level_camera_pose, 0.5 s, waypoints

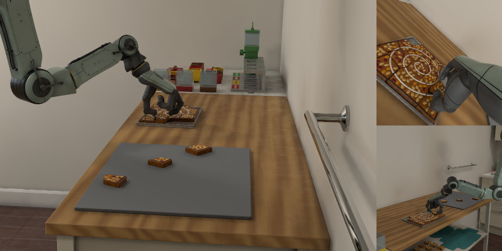R -78 487 1895, 0 100 0, 100 0 2, 22, tips 23 28 129, 22 84 131, 8 53 80, -13 50 71. Base. Camera 513, 0 26 96, 100 -1 0
R480622724500600500600500502022t500500500i500500500m500500500r500500500 B500500500

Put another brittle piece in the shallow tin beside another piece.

R480624724500600500600500502007t500503499i500497499m500500499
